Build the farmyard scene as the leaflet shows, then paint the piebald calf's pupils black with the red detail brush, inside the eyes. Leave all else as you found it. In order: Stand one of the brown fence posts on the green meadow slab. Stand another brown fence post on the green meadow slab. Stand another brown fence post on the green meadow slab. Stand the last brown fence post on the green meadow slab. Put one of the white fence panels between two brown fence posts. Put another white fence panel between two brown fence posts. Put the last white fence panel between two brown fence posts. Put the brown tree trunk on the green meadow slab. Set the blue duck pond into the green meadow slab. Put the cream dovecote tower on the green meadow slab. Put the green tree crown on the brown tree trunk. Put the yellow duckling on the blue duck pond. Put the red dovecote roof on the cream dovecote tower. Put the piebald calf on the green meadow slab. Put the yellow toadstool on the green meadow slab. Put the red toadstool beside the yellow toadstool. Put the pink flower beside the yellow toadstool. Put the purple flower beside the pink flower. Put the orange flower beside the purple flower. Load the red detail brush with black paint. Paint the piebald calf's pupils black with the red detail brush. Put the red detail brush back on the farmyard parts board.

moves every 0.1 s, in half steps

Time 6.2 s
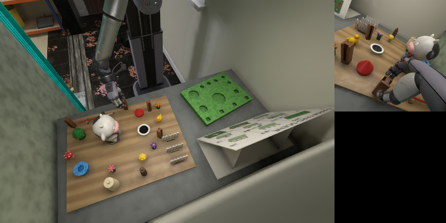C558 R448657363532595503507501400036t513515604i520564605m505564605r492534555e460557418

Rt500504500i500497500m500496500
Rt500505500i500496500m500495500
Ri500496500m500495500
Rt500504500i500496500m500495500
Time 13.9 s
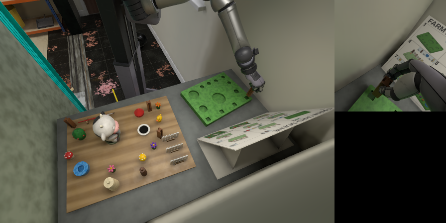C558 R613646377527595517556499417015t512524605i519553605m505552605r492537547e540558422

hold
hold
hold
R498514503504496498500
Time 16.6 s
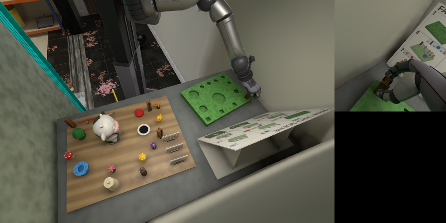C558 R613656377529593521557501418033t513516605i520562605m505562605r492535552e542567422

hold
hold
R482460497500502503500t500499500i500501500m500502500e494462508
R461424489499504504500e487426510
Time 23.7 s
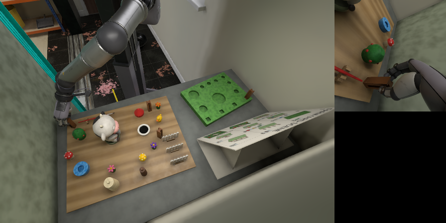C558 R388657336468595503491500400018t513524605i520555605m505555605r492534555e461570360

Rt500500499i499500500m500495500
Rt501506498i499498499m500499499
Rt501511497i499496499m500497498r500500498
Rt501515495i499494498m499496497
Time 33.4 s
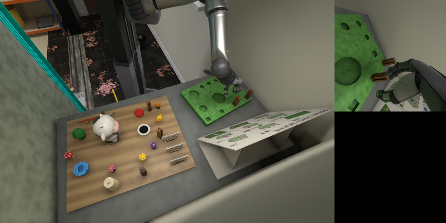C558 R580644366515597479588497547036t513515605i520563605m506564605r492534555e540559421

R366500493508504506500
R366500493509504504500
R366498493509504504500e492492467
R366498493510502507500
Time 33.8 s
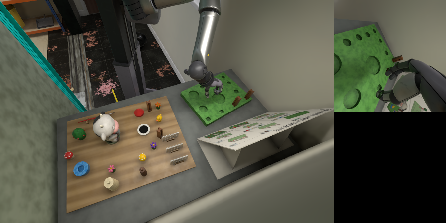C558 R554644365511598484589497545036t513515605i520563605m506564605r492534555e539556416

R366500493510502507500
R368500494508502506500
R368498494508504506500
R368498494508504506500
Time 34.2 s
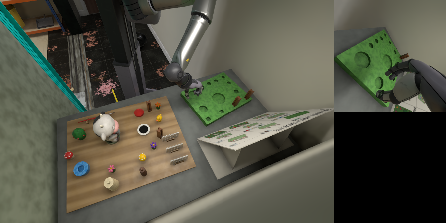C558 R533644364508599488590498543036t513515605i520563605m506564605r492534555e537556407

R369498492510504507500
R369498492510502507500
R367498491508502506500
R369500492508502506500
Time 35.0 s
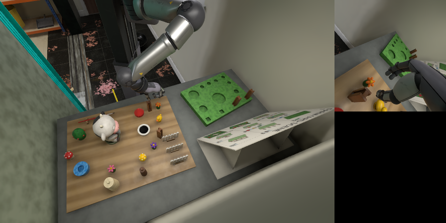C558 R486646361501600499592499540036t513515605i520563605m506564605r492534555e522564380

R437524498
hold
hold
hold
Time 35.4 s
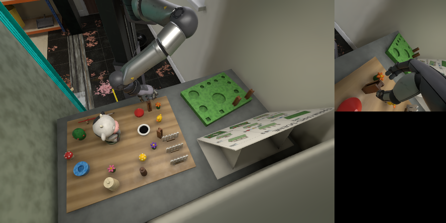C558 R480648361500600500592500539036t513515605i520563605m506564605r492534555e516566375

hold
hold
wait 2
R503500502
hold
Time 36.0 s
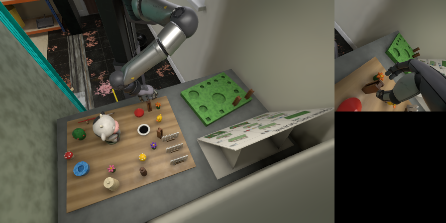C558 R480648361500600500592500539036t513515605i520563605m506564605r492534555e516566375

R502500501
hold
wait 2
R500522503500506500500
R500542503500510500500
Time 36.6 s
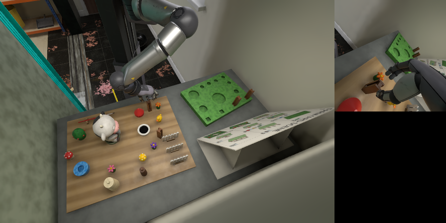C558 R480649361500600500592500538036t513515605i520563605m506564605r492534555e516566374

R502546501
R500534500
R502518501500502500500
hold
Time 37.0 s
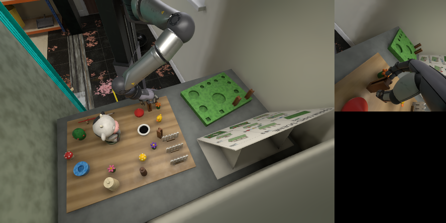C558 R480656360500600500594500535036t513515605i520563605m506564605r492534555e513569372

hold
Rt500505500i500496500m500496500
Rt500506500i500495500m500495500
Ri500495500m500495500
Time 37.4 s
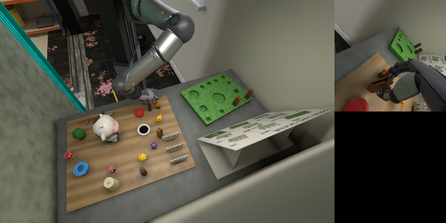C558 R480657361500600500594500535031t513518605i520561605m505562605r492534555e513569372

Rt500505500i500495500m500495500
Rt500505500i500495500m500495500
Rt500505500i500495500m500495500
Rt500504500i500495500m500495500
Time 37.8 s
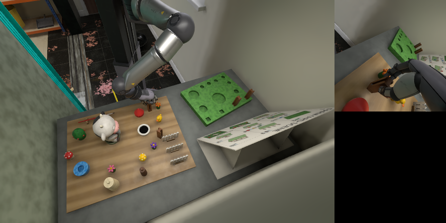C558 R480657361500600500594500535018t513524605i520554605m505555605r492534555e513569372

Rt500501500i500499500m500499500
Rt500506498i499498499m500499499
Rt501512496i499496498m500497498r500500498
Rt501514496i499494498m499494498
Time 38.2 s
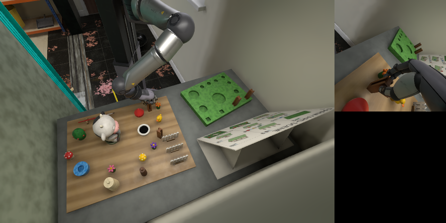C558 R480657361500600500594500535016t513525604i520554605m506554605r492534555e513569372

R499490502i499493498m499494498r500500497
R499478502
R500456503r500500498
R500440503r500500498
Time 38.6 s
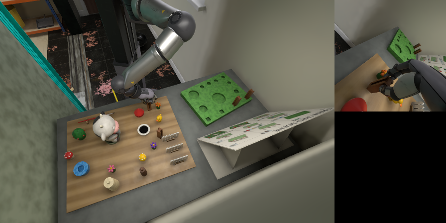C558 R480653361500600500594500535016t513526604i520554605m505554605r492534552e514568373

R502450501
R500472503r500500498
hold
Rr500501498
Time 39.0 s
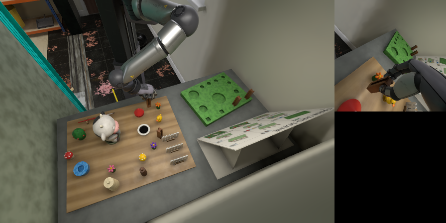C558 R480647361500600500594500535016t513526604i520554605m505554605r492534550e516565375

hold
hold
R524478501500510500500
R550460500500522500500r500501499
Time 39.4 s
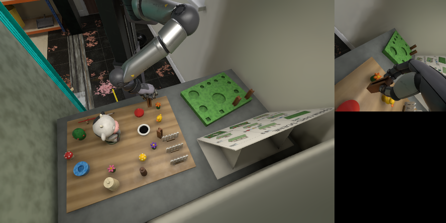C558 R482645360500600500595500532016t513526604i520554605m505554605r492535548e517564376

R581460498500534500500
R598476498500540500500
R610490497500546500500
R612496496498548499500
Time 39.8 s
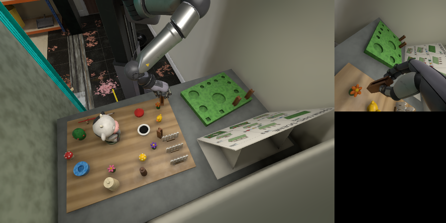C558 R497642360500600500599500511016t513526604i520554605m505554605r492535547e525557386

R614498497498548499500
R616498499498548499500
R616496499500548500500
R614496497500548500500
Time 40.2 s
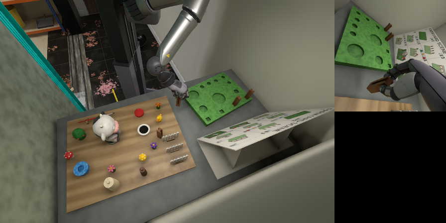C558 R519641358500600500598500478016t513526604i520554605m505554605r492535547e531550401

R614496497498548499500
R614498497498548499500
R614498497498548499500
R614498497498548499500
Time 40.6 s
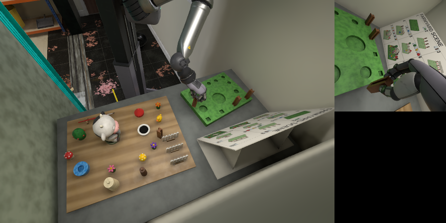C558 R539642357500600500587500451016t513526604i520554605m505554605r492535547e535546414

R614500497498548499500e510500560
R614502497498548499500
R614504497498548499500
R614506497498548499500t500512496m500494497r500501499
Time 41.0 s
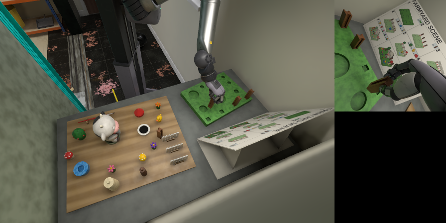C558 R557642356500600500572500431016t513526604i520554605m505554605r492535547e536546422

R607514497498544499500
R591520498498538499500
R558518498498526499500
hold
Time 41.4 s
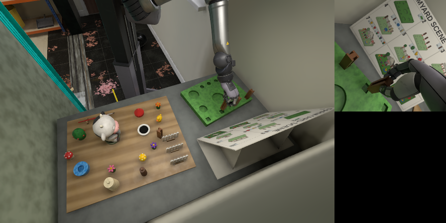C558 R574646356500600500554500416015t512526604i520553605m505554605r492536546e536547419

hold
R500498503
hold
hold
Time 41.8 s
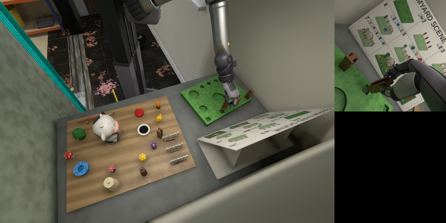C558 R575646355500600499552499415015t512526604i520553605m505554605r492536546e536547418

R499512502501500498500
R496526502502502497500
R496530502
R499526502
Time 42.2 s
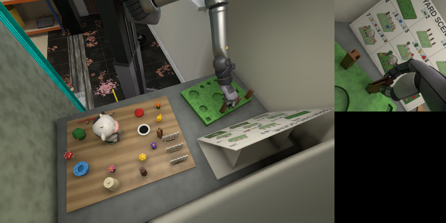C558 R574650355501600500552500414015t512526604i520553605m505554605r492536546e538551419

R499520502
R499518502
R498518503
R498516503
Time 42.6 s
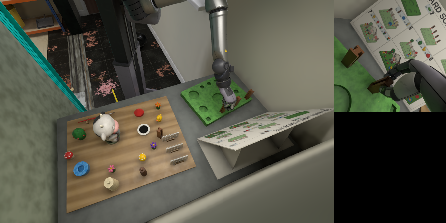C558 R574654355502600500551500414015t512526604i520553605m505554605r492536546e539555419

R499512502
hold
hold
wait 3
R498498503
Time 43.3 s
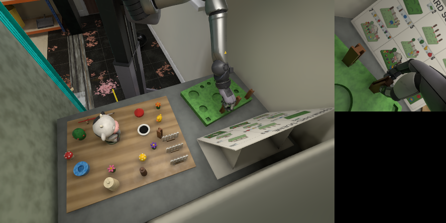C558 R574655355502600500552499414015t512525604i520553605m505554605r492536546e540557420

hold
R498496503
hold
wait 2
Rt501506498i500497499m500497499
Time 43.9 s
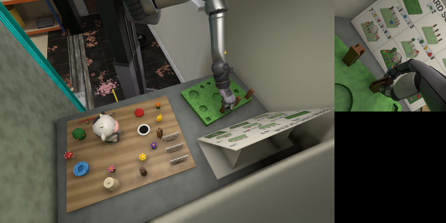C558 R574655355502600500551499414016t512525604i520553605m505554605r492536546e540556420

Rt500501500i500499500m500499500
Rt500499500i500502500m500502500
Rt500498500i500503500m500503500
Rt500497500i500504500m500504500
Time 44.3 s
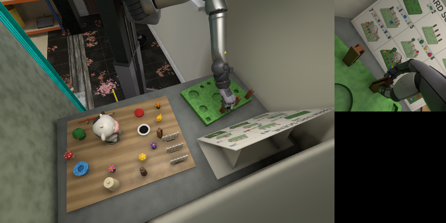C558 R574655356502600500552499414020t512523604i520556605m505556605r492536546e540556420

Rt500493500i500506500m500506500r500499502
Ri500505500r500499504
Ri500504500r500499504
Rr500499505
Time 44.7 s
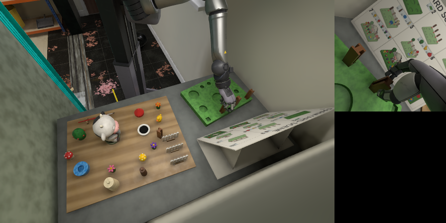C558 R574655356502600500552499414032t512517604i520562605m505562605r492535550e540556420

Rt501499500r500499504
Rr500499504
hold
hold
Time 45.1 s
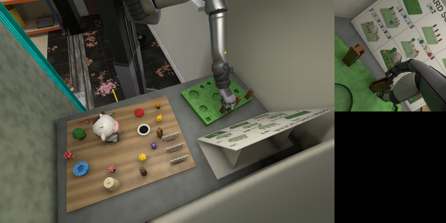C558 R574655355502600500551499414033t513516604i520562605m505562605r492534555e540556420

R485466496500504500500t500499500i500501500m500502500
R468438489500512500500
R438436476500524500500t500499500i500501500
R409458468502534501500
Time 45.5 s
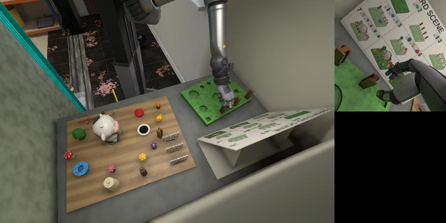C558 R568647353502600500544499410035t513516604i520563605m505564605r492534555e537549419

R394478459502540501500
R389486455502544501500e493488490
R386490455499544502500e494494485
R386492455499544502500e492494477
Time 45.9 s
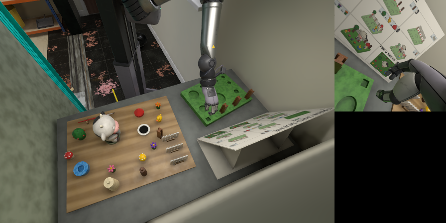C558 R548645345501600501519500402035t513516604i520563605m505564605r492534555e535546417

R386494455499544502500e489494464
R386496455499544502500e488496459
R385498454499546502500e484498451
R386498455500546503500e481500446
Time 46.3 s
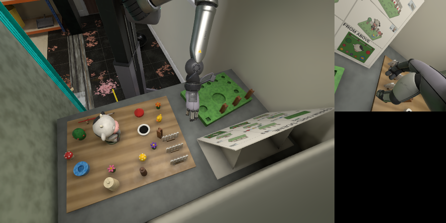C558 R528644336501600500492500400035t513515604i520563605m505564605r492534555e533545410

R386498455502544501500e476498442
R385498454500544500500e472498437
R385498454499544502500
R388502457499544502500
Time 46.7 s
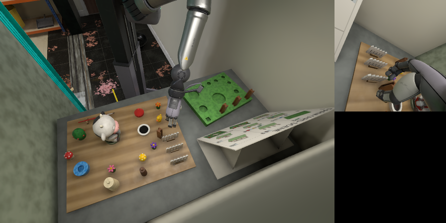C558 R508644328500600500466500406035t513515604i520563605m505564605r492534555e528544399

R397514461499540502500
R415526467499532502500
R445524479499520502500
R474512491
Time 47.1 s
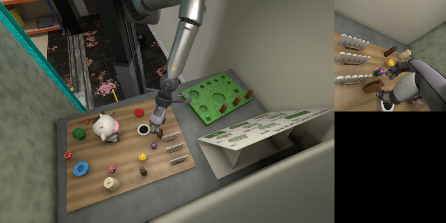C558 R495648323500600500450500414035t513515604i520563605m505564605r492534555e523547389

R491502498500504500500
hold
hold
hold
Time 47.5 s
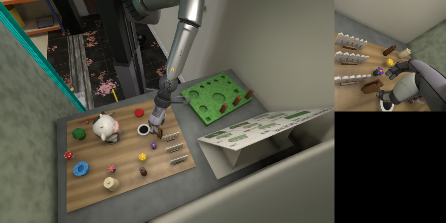C558 R494648323500600500449500414035t513515604i520563605m505564605r492534555e522547388

R500498503
R500502503
R502520504
R502540504497502500500
R503544502
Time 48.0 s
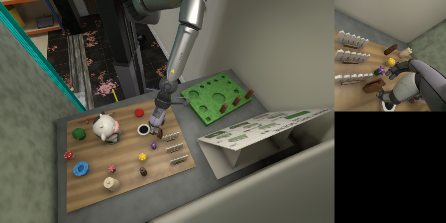C558 R494650323500600500449500414035t513515604i520563605m505564605r492534555e524551388

R502536501
hold
hold
R499500502
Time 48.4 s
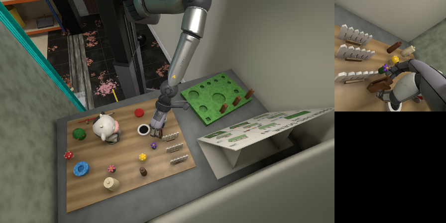C558 R495656323500600499448499415035t513515604i520563605m505564605r492534555e526556388

Rt500504500i500496500m500496500
Rt500505500i500495500
Rt500505500i500495500m500496500
Rt500504500i500495500m500496500
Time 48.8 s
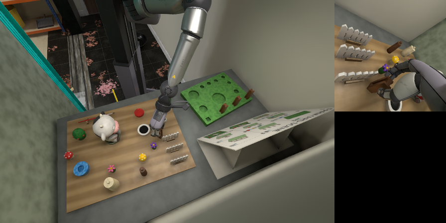C558 R495656323500600499448499415027t513520604i520559605m505560605r492534555e526556388

Rt500504500i500495500m500496500
Rt500504500i500495500m500496500
Rt500504500i500495500m500496500
Rt500504500i500495500m500496500
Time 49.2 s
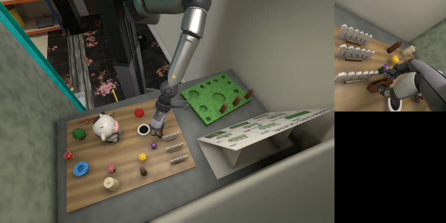C558 R495656323500600499448499415018t513523605i520553606m505555605r492534555e526556388

Rt500499500i500500499m500496500
Rt500504499i499498499m500499500
Rt501510498i499496499m500498499r500500499
Rt501515496i499493498m500497498r500500497
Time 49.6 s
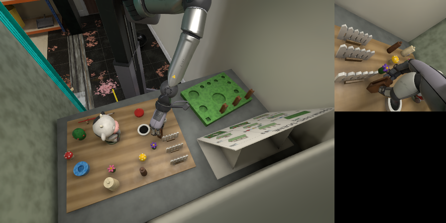C558 R495656323500600499448499415017t513524605i520553605m505554605r492534555e526556388

R500498503m500495498
R500490503t501513496i499491498m500494498r500500498
R500478503r500500498
R499454502r500500498
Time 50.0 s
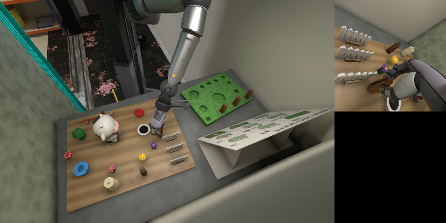C558 R495654323500600499448499415015t512525605i520552606m506554605r492534551e526555388

R499438502r500500498
R499448502
Rr500500498
hold
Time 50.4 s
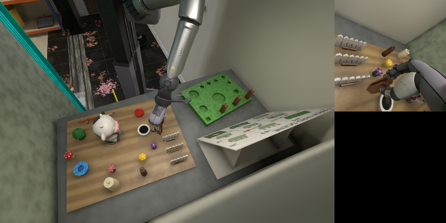C558 R495647323500600499448499415015t512525605i520552606m506554605r492534549e523547389

hold
Rr500501499
hold
R508482506500496500500
R522452511500486500500t502514496r500501499
